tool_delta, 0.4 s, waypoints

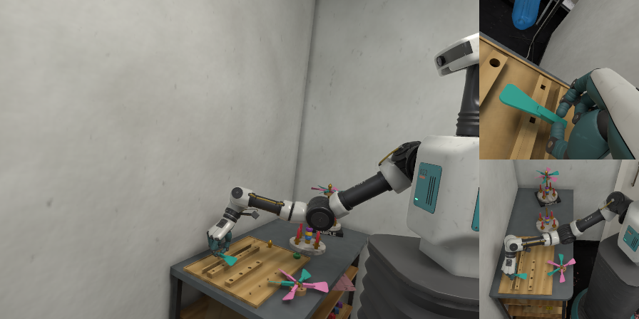R -32 490 998, 0 100 0, -68 0 -73, 1, tips 18 35 106, 19 56 108, 6 45 65, -10 41 58, -22 41 52. Base. Camera 545, 1 12 99, 100 -9 0

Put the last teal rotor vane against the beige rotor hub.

R521492490500500503499t500505498i501494497m500500499r499501499l500500499 B500500500
